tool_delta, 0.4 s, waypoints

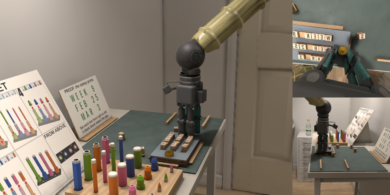R 124 407 1060, 0 100 0, 52 0 85, 29. Camera 1236, -1 27 96, 100 3 0

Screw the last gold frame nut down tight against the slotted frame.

R504509500500500419501
